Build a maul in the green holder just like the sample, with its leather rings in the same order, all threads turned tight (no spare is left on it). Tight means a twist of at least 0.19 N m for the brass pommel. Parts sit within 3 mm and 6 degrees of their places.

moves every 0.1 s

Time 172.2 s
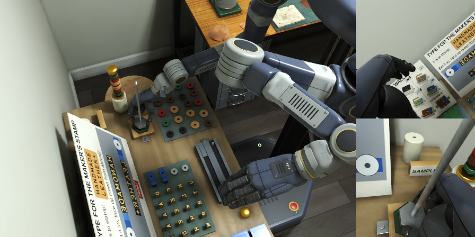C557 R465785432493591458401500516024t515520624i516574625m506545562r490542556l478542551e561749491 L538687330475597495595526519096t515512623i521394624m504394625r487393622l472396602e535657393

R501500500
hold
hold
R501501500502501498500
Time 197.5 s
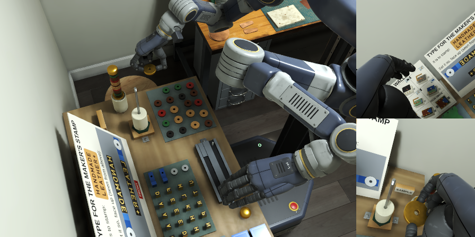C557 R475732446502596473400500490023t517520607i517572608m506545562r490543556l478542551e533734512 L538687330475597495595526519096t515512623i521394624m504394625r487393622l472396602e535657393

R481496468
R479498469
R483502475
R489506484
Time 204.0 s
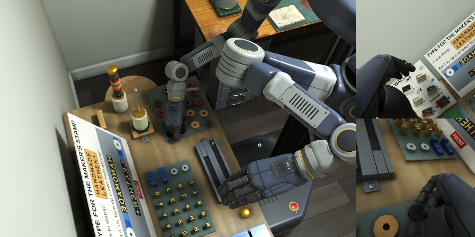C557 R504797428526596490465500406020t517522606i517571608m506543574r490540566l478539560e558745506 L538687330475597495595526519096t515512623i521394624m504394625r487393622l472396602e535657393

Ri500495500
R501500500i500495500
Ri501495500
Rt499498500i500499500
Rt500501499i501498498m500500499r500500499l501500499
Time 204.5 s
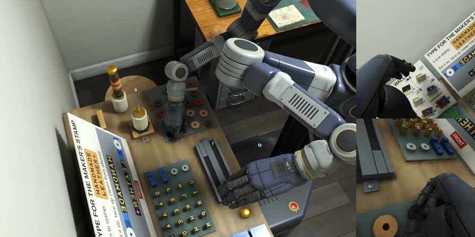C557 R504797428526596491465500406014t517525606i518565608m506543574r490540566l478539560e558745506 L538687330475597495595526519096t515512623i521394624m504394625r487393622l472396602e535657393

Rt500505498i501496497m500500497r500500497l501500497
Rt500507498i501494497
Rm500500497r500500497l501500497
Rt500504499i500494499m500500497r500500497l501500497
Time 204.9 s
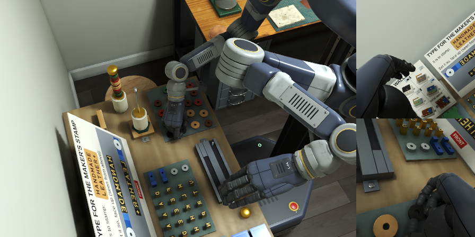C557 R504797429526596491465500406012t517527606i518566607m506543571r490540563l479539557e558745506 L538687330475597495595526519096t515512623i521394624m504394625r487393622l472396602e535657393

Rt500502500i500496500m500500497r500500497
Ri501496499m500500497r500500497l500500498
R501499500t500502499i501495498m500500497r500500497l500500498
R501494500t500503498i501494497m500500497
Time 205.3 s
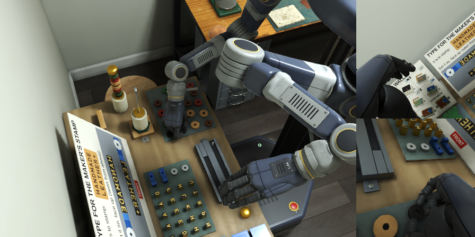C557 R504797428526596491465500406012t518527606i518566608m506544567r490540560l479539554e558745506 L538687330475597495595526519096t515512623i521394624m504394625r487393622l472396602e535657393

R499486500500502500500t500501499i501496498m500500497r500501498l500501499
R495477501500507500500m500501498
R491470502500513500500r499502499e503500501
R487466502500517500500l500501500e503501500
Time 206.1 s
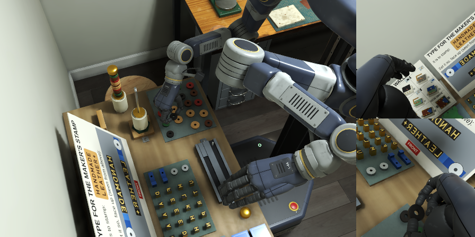C557 R494772429520596482433500426012t517527606i518566608m506544564r490542558l478541553e558745506 L538687330475597495595526519096t515512623i521394624m504394625r487393622l472396602e535657393

R486464501500519500500t500502499i500495498e484496502
R486464501500518500500e479494503
R486464502500518500500r500501499l500500499e474493503
R486464502500519500500t500503498i501494498m500500499e470491503
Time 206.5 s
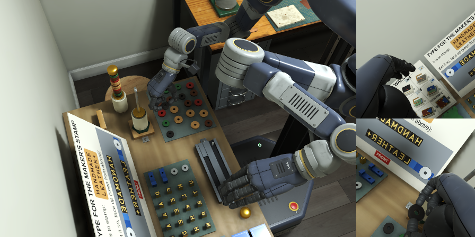C557 R487757429514596477415500448012t518527606i517566608m506544564r490542558l478541553e549743507 L538687330475597495595526519096t515512623i521394624m504394625r487393622l472396602e535657393

R485463502500519500500
R485463501500518500500r500501499
R486464501500518500500t500504498i501493497l500501499
R484466501500519500500t500503498m500501499
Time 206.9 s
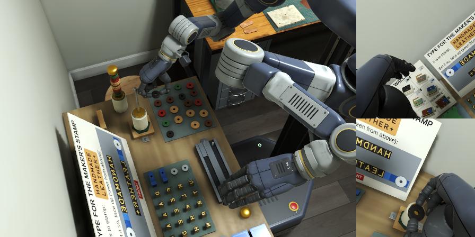C557 R480741430507596474403500474012t518528606i517566608m506544564r490543556l478541552e534737506 L538687330475597495595526519096t515512623i521394624m504394625r487393622l472396602e535657393

R482470501500518500500t500504498
R475480502500511500500t500503498
R470490502t499501499i501496498e480484500
R476500502m500499501r500499501l501499501e490490503
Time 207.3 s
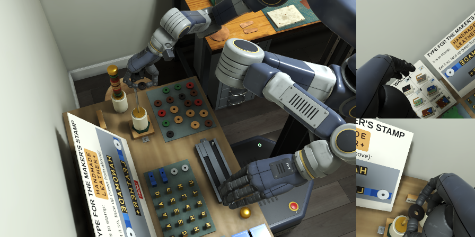C557 R469732430503596473400501491013t518527606i517566608m506545563r490543556l478542551e522730503 L538687330475597495595526519096t515512623i521394624m504394625r487393622l472396602e535657393

R485506502500500501500i501495498m500499502
hold
R500502501
hold
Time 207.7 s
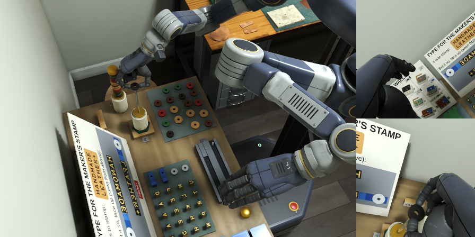C557 R464733431503596473400500491012t518527606i518566608m506544565r490542557l478541552e522729504 L538687330475597495595526519096t515512623i521394624m504394625r487393622l472396602e535657393

Rl500500501
hold
R501501500
R502503501
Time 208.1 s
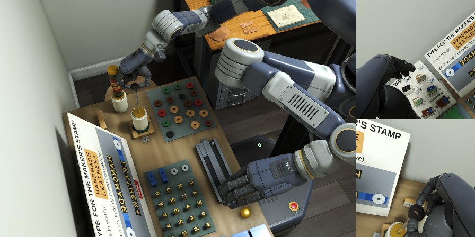C557 R464734431502596473400500491012t518527606i518566608m506544565r490542557l478541553e522729504 L538687330475597495595526519096t515512623i521394624m504394625r487393622l472396602e535657393

R502506501
R502510501499500500500
R501518501496500500500
R501526500493500500500
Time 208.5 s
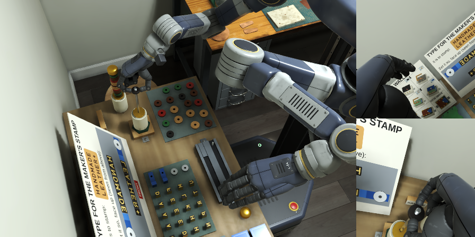C557 R465740431503595469400500491012t518527606i518566608m506544565r490542557l478541553e527733504 L538687330475597495595526519096t515512623i521394624m504394625r487393622l472396602e535657393

R501534500493500500500
R501540501496500500500e529517499
R502544500498500500500t500502499e527514498
R501544500i501496499l501500500
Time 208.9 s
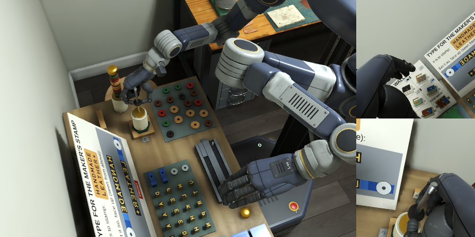C557 R465758431503593463400500491012t518527606i518566608m506544565r490542557l478541553e540741504 L538687330475597495595526519096t515512623i521394624m504394625r487393622l472396602e535657393

R501538500
R502529500
R502516500t500501500i500499500l499500500
Rt500499500i500501500
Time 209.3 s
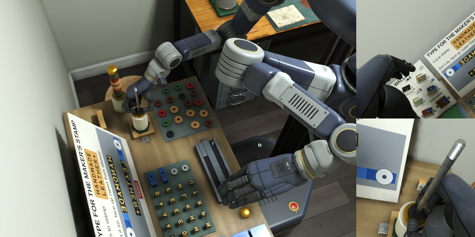C557 R465769431503593463400500491013t518527606i518566609m506544565r490542557l478541553e547744501 L538687330475597495595526519096t515512623i521394624m504394625r487393622l472396602e535657393

Rt500497500i500502499
Rt499496501i499503499
Rt499495500i499504499
Ri499504500m500499504r500499504l501499502
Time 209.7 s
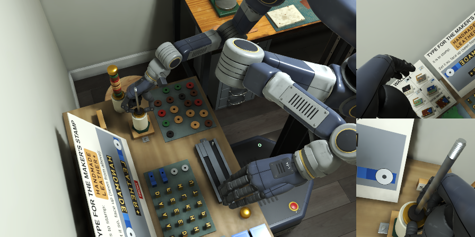C557 R465769431503593463400500491020t517522607i517570607m506544565r490542557l477541553e547744501 L538687330475597495595526519096t515512623i521394624m504394625r487393622l472396602e535657393

Rm500500506l501499503
Rm500500506
Rm500500505r500500502l501498503
Rm500499504r500500502l501499503
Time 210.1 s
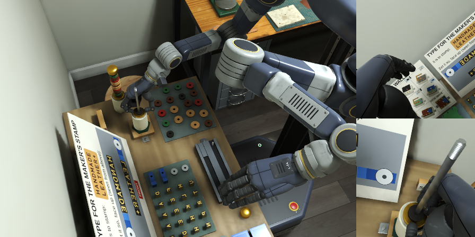C557 R465769431503593463400500491021t517521606i517572608m506544572r490541562l478539556e547744501 L538687330475597495595526519096t515512623i521394624m504394625r487393622l472396602e535657393

Rr500500502l501499503
Rm500500501r500500502
R501499502i500501500r500500502l500500502
R502495508500497500500
R504491515500494500500r500499501
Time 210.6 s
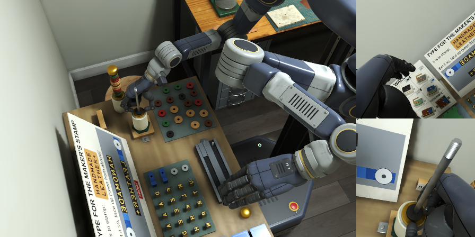C557 R465768432504593464401500489021t517521606i517572608m506543574r490541565l479539560e548744502 L538687330475597495595526519096t515512623i521394624m504394625r487393622l472396602e535657393

R508491520501489501500r500499501
R512494522502484501500e507498514
R513497522501482501500
R513502523501482501500
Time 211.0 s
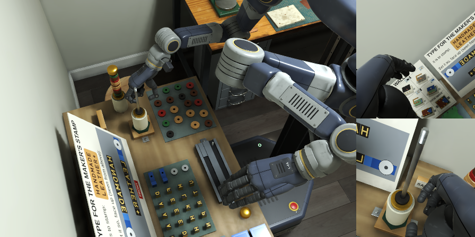C557 R469766441510594467405499468022t517521606i517573608m506543574r490540566l479539560e552744507 L538687330475597495595526519096t515512623i521394624m504394625r487393622l472396602e535657393

R513509522501482501500
R513515522501482501500
R513518523502482501500
R513518522502482501500
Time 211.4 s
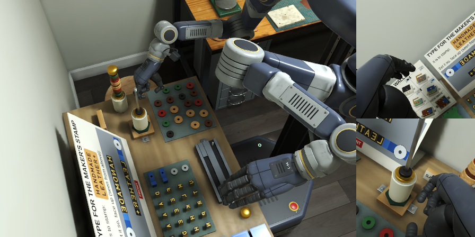C557 R474772451516595472417498444022t517521606i517573608m506543574r490540566l479539560e556744510 L538687330475597495595526519096t515512623i521394624m504394625r487393622l472396602e535657393

R513519522502482500500
R513519523501482501500
R513519522501482501500e499495513
R514519522502482501500
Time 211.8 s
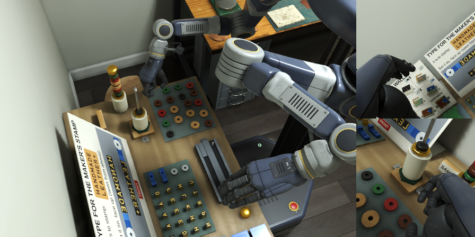C557 R480780461522595479435498424022t517521606i517573608m506543574r490540566l479539560e557742514 L538687330475597495595526519096t515512623i521394624m504394625r487393622l472396602e535657393

R514519522502482501500
R513518521501482501500
R512517520501483501500
R511515517501485501500
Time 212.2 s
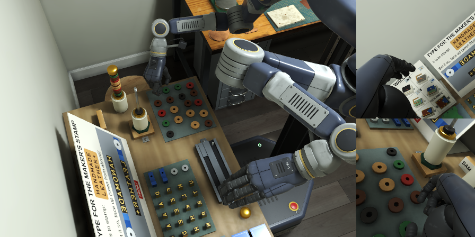C557 R485789471525596487458499409022t517521606i517573608m506543574r490540566l479539560e556740518 L538687330475597495595526519096t515512623i521394624m504394625r487393622l472396602e535657393

R507509510501491500500
hold
R502499500
hold
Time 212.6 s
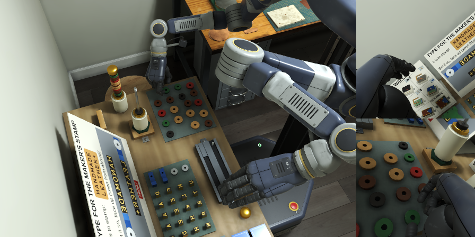C557 R487791474526596490465499406022t517521606i517573608m506543574r490540566l479539560e555739519 L538687330475597495595526519096t515512623i521394624m504394625r487393622l472396602e535657393

R501500500
R501506500
R501511500
R502513500
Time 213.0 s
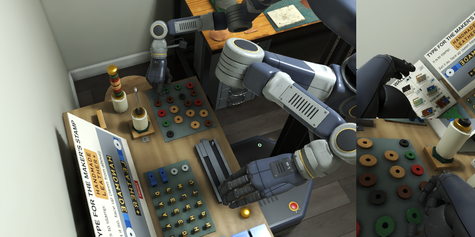C557 R487794474526596490465500406022t517521606i517573608m506543574r490540566l479539560e555740518 L538687330475597495595526519096t515512623i521394624m504394625r487393622l472396602e535657393

R501512500
hold
R501501500
Rt500504500i500496500
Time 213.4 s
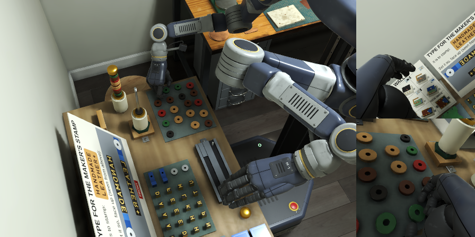C557 R487797474526596490465500406021t517521606i517573608m506543574r490540566l479539560e554740518 L538687330475597495595526519096t515512623i521394624m504394625r487393622l472396602e535657393

R502500499t500505500i500495500
hold
Ri501495500
R501500500i501495500
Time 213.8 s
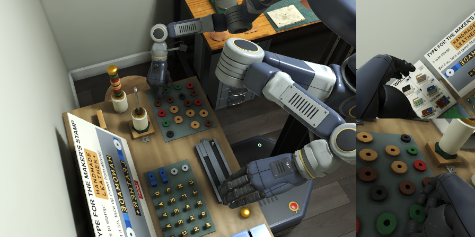C557 R487797474526596490465500406015t517526606i517568608m506543574r490540566l479539560e555740518 L538687330475597495595526519096t515512623i521394624m504394625r487393622l472396602e535657393

Rt500502500i500498500
Rt500500499i500499499l500500499
Rt500503499i501496498m500500497r500500498l501500498
Rt500506498i501493497r500500497l501500497
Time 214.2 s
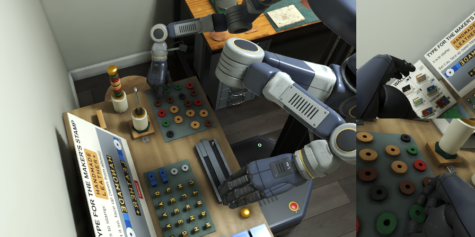C557 R487797474526596490465500406014t517526606i518566607m506543573r490540565l479539559e555740518 L538687330475597495595526519096t515512623i521394624m504394625r487393622l472396602e535657393

Rm500500497
Rt500507498i501491497m500500497r500500497l501500497
Rt500506498i501492497m500500497r500500497
Rt500505499i501493498m500500497l501501498
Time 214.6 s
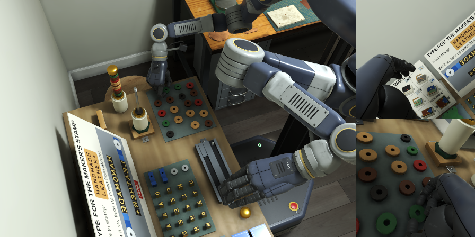C557 R487797474526596490465500406013t517527606i517566608m506544569r490540561l479539555e555740518 L538687330475597495595526519096t515512623i521394624m504394625r487393622l472396602e535657393

R501499500t500506498i501492497m500500497r500500497l500500498
R501494499t500507497i501491496m500500497l500500498
R500486497500501500500t500506498i501492497m500500497r500501497l500500498e500497504
R498477493501507500500t500503499i501495498m500500497l500501498e504499502
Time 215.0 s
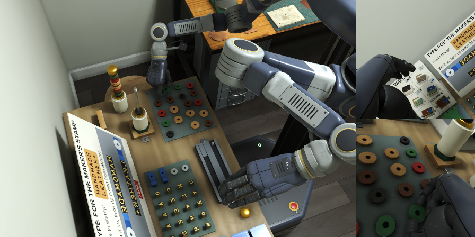C557 R487794474526596490464500407013t517527607i517566608m506544565r490540558l479539553e555740518 L538687330475597495595526519096t515512623i521394624m504394625r487393622l472396602e535657393

R496470487500513500500t500502499m500501498l500501499e508503497
R494466482500517500500m500501500r499502500l500501500e509505494
R493464480500518500500l500501500e506505493
R493464479500518500500t500503498e504504493
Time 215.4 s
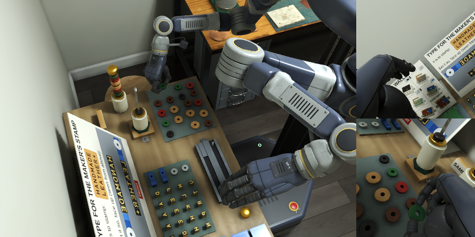C557 R484780467523596485444500417013t518527607i517566608m506545564r490542557l479540552e558741516 L538687330475597495595526519096t515512623i521394624m504394625r487393622l472396602e535657393

R493464480500519500500t500504498i501494498r500501499e501503494
R493463480500519500500i501493497m500500499l500501499e497502495
R494463480500519500500t500505498e492500497
R494464479500518500500t500506497i501492496r500500499
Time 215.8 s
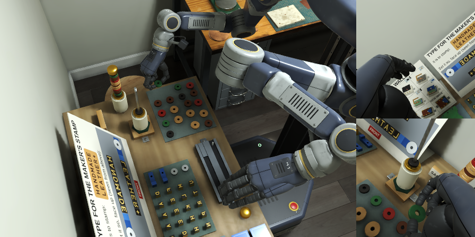C557 R480764458518596479423500437013t518527607i517566608m506545563r490543557l478542551e557742514 L538687330475597495595526519096t515512623i521394624m504394625r487393622l472396602e535657393

R493464479500518500500t500507497i502491496
R493464479499519500500
R494464480500519500500
R494464480500519500500
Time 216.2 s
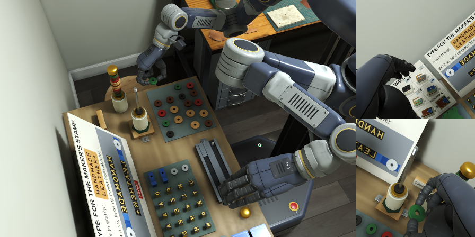C557 R477749448511596475408500461013t518527607i518566608m506545563r490543556l478542551e548740514 L538687330475597495595526519096t515512623i521394624m504394625r487393622l472396602e535657393

R493464479500519500500
R492466479500519500500e457481494
R490469478500517500500e456479490
R484479476499511500500e461480486
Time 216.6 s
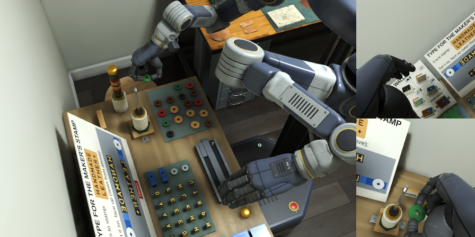C557 R472734439504596473401500487013t518527607i518566608m506545563r490543556l478542551e529732510 L538687330475597495595526519096t515512623i521394624m504394625r487393622l472396602e535657393

R479490476e470483486
R482500482t500506498i501492497
R490506490500500501500t500505498i501493497
R497506497t500504498i501494497
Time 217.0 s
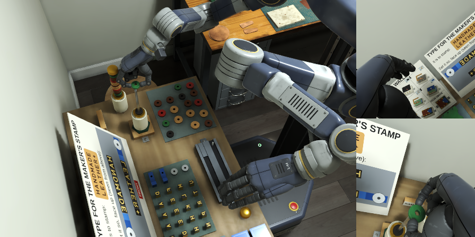C557 R465733431503596473400500491013t518527607i518566608m506545563r490543556l478542551e521728505 L538687330475597495595526519096t515512623i521394624m504394625r487393622l472396602e535657393

Rt500502499i500495498
R501500500m500500501r500500501l501500501
hold
hold
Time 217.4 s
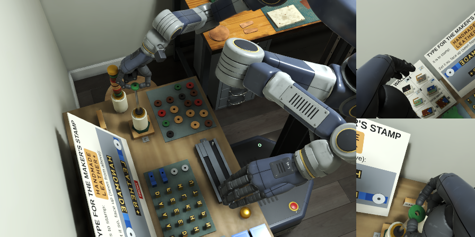C557 R465734431502596473400500491013t518527607i517566608m506545564r490543557l479542552e521728505 L538687330475597495595526519096t515512623i521394624m504394625r487393622l472396602e535657393

R501501500
R501502500
R502505500
R502509500499500500500
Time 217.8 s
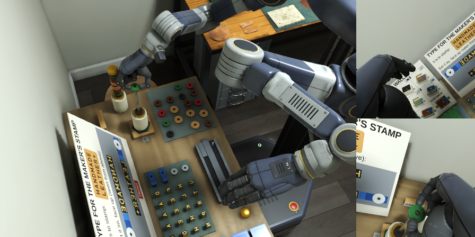C557 R465735430502596473400500491013t518527607i517566608m506545564r490543557l479542552e522729505 L538687330475597495595526519096t515512623i521394624m504394625r487393622l472396602e535657393

R501516500496500500500
R501524501494500500500
R501532501494500500500e527518502
R501538501495500500500
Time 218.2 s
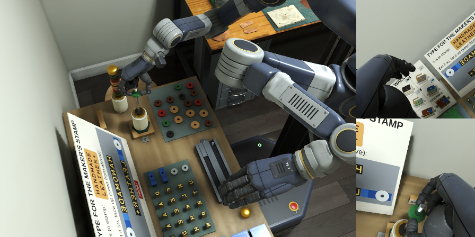C557 R465745430503594466400500491013t518527607i517566608m506545564r490543557l479542552e531735506 L538687330475597495595526519096t515512623i521394624m504394625r487393622l472396602e535657393

R501542501
R501542500499500500500
R502536500
R502527500t499502499i501497499m500500501e512506498
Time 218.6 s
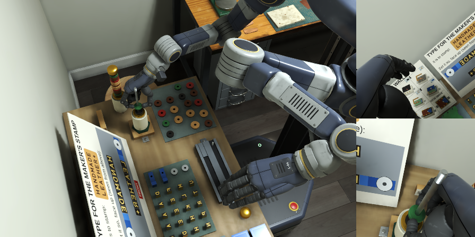C557 R465763430504593463400500491013t518527607i517566608m506545564r490543557l479542552e543742504 L538687330475597495595526519096t515512623i521394624m504394625r487393622l472396602e535657393

R501515500t500501500i500499500
Rt500499500i500501500m500500499
Rt500497500i499502500m500500499
Rt500496501i500503500
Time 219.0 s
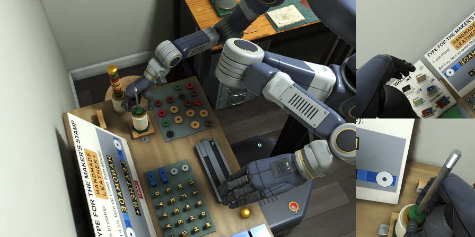C557 R465767430503593463400500491015t518525607i517567609m506545564r490543557l479542552e544742504 L538687330475597495595526519096t515512623i521394624m504394625r487393622l472396602e535657393

Rt500495501i500504499
Rt499497499i499505499m500499505r500500502l500500502
Rm500499507r500497504l500498505
Ri500502500m500499507r500499504l500499504
